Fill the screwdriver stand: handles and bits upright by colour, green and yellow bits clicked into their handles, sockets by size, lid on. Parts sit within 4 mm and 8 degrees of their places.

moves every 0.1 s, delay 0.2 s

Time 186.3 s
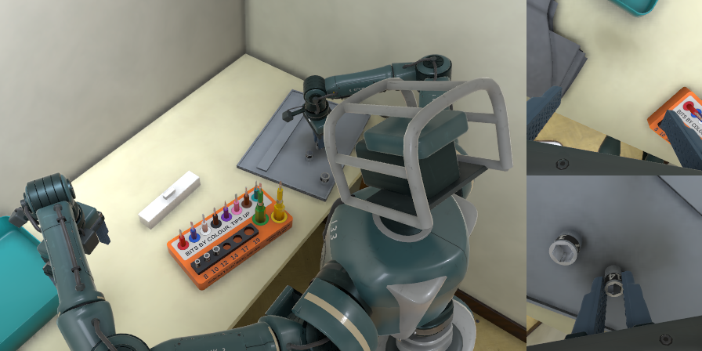C549 R544757505516599506465500594018e608685494 L416704367499600500537500593110e453665303

R478465484
R469467476500499499500
R465470470e465483503
R464474467500499500500e464483501
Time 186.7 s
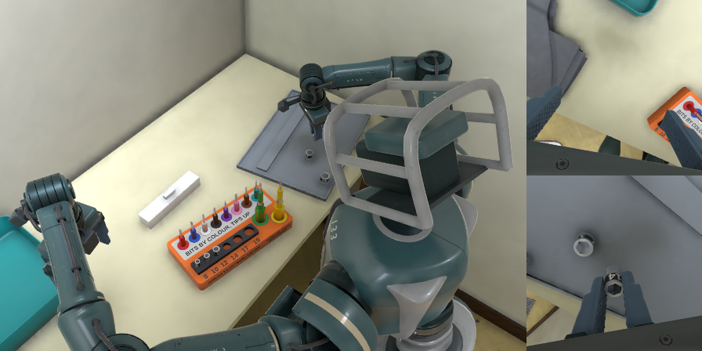C549 R539744501516599506465500594018e605681494 L416704367499600500537500593110e453665303

R464478465e461483498
R464481463500499500500
R465482461500498500500
R466484460
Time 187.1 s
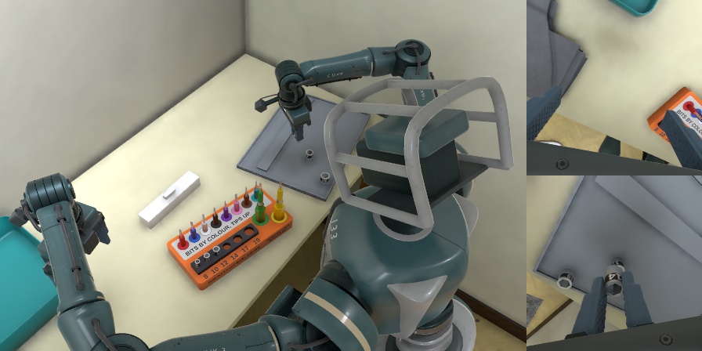C549 R523733487516598507464500593018e589674494 L416704367499600500537500593110e453665303

R467486459
R468488457499499500500
R470490455e460489483
R471492454500499501500e461489480
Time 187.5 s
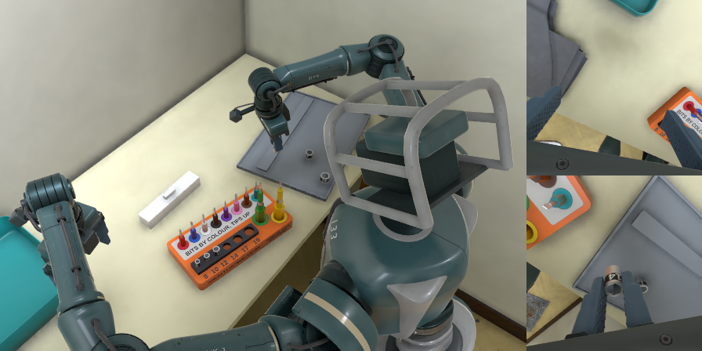C549 R508726469516598507462500593018e571669490 L416704367499600500537500593110e453665303

R471494454500499501500e461492477
R472496453500499500500
R474499452500499500500
R476503451
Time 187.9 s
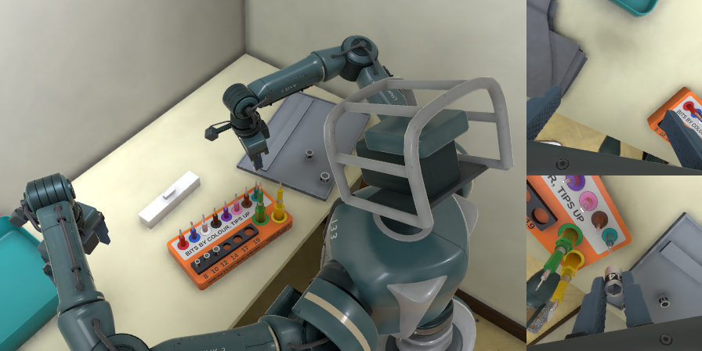C549 R496722449516598507461500592018e553665481 L416704367499600500537500593110e453665303

R478509451500499501500
R480516452500498501500
R483525456
R487534463499499500500
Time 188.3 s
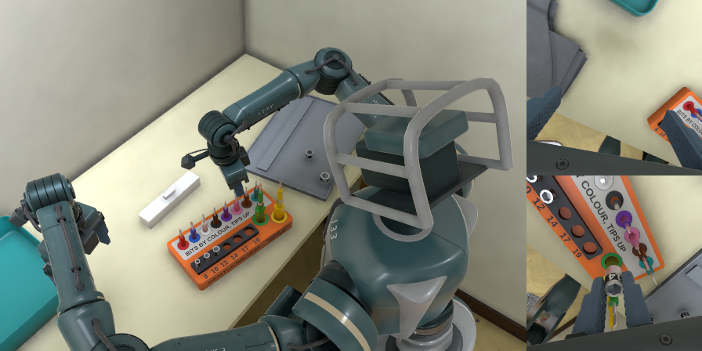C549 R485723428516598508459500591018e537665468 L416704367499600500537500593110e453665303

R492538475499499500500
R496538486
R499528494500499501500
R500517499
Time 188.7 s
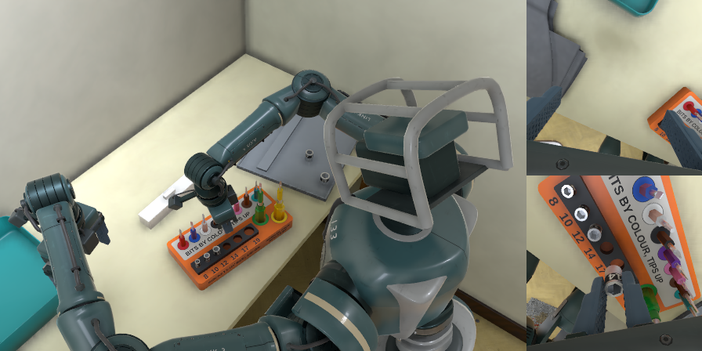C549 R479737412516598508457500591018e526672457 L416704367499600500537500593110e453665303

R500508500
hold
hold
hold
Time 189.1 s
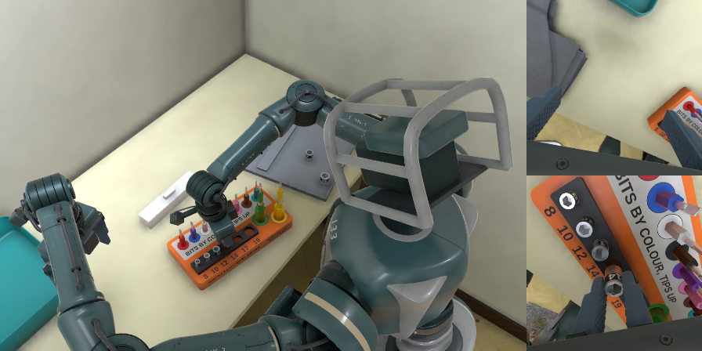C549 R479746410515599508457500590018e525677456 L416704367499600500537500593110e453665303

R500501501
R500503501
R500505500
R500505500
R500505500500500499500
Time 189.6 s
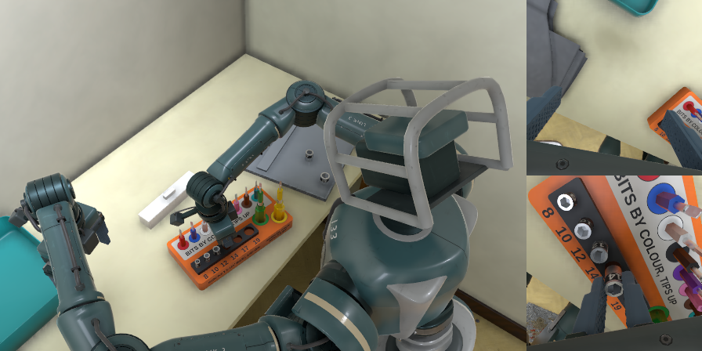C549 R479747410515599508457499590018e525677457 L416704367499600500537500593110e453665303

R500505500
R500505500
R500505500
R500505500
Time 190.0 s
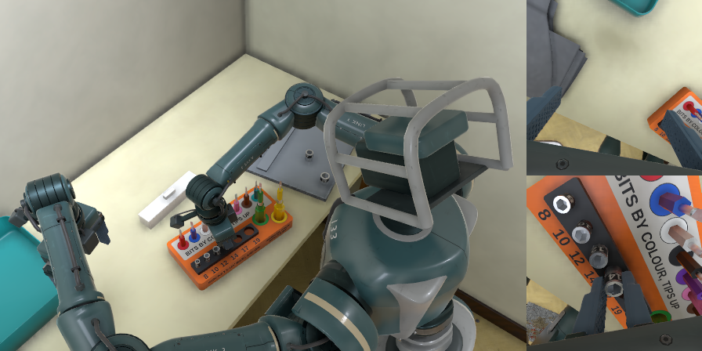C549 R479749410516598508457500590018e524679456 L416704367499600500537500593110e453665303

R500505500
R500504500500500500511
hold
hold
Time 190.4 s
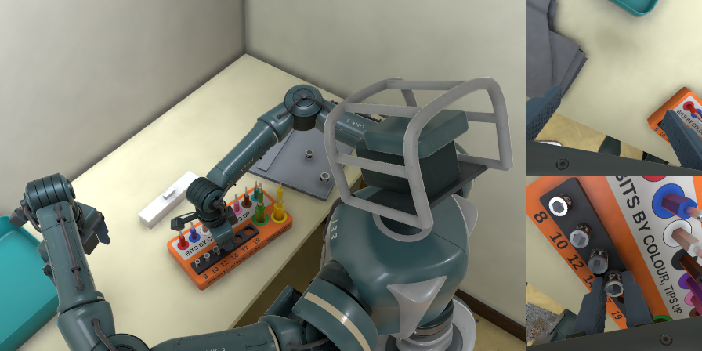C549 R479751410516598508457500590018e524680456 L416704367499600500537500593110e453665303

hold
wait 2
R500494500
R500487501
R501476505e505484504
